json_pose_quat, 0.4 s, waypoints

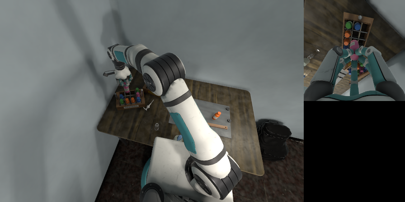R 512 496 251, 0 -1 -100, 92 -40 0, 18, tips 0 -17 146, 16 -5 146, 10 14 146, -10 14 146, -16 -5 146. Base. Camera 9 204 923, 51 10 -86, 20 -98 0
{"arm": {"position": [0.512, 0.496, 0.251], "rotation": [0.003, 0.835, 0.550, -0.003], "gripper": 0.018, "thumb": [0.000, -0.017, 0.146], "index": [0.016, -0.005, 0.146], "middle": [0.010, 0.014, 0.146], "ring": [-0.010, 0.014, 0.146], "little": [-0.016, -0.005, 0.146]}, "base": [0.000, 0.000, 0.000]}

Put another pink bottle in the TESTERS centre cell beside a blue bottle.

{"arm": {"position": [0.510, 0.511, 0.211], "rotation": [0.001, 0.854, 0.520, 0.002], "gripper": 0.003, "thumb": [0.000, -0.005, 0.139], "index": [0.000, 0.000, 0.137], "middle": [-0.001, -0.001, 0.136], "ring": [0.000, 0.000, 0.136], "little": [0.002, 0.001, 0.135]}}
